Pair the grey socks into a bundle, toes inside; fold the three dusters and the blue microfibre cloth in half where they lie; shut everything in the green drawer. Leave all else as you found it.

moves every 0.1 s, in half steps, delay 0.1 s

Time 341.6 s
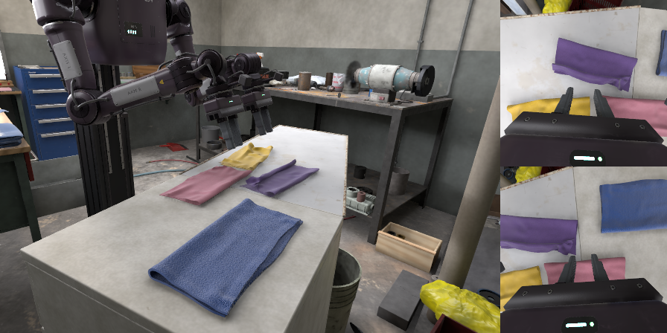C521 R490564447530594483452500412029e388544464 L513563489531593483452500412040e446543567

B505433503
B505434504
B504435504
B504437503
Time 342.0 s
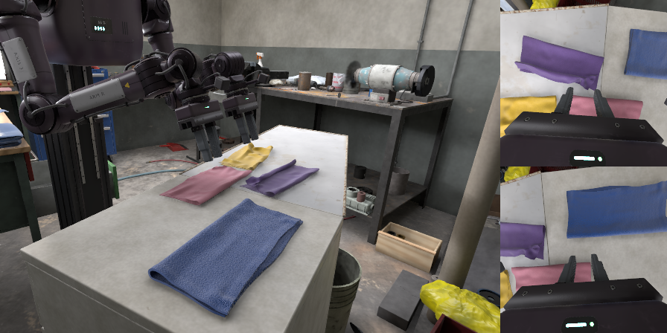C521 R478564421531594483453500412029e376544437 L501563463532593483453500412040e433543541

B504440503
B504445503
B503449502
B503454502
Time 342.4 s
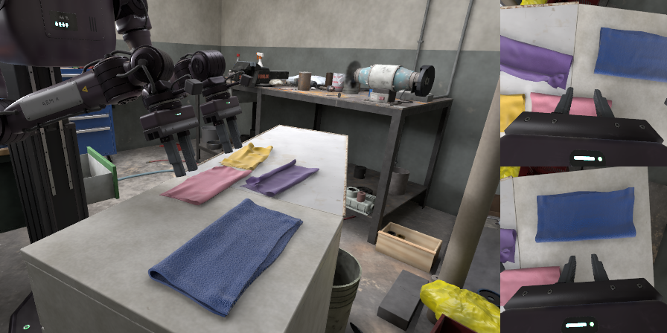C521 R467563398531594484454500411029e366544413 L489563440532593484454500411040e422543517

B503460502
B502466502
B502472502
B501479501
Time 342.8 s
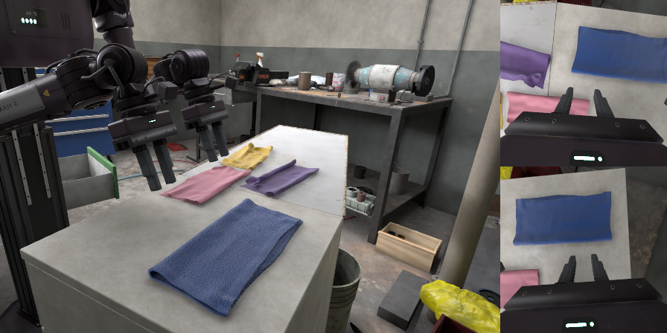C521 R460564382531594484454500411029e358544396 L482563424532593484454500411040e414543501

B501487500
B500494500
hold
hold
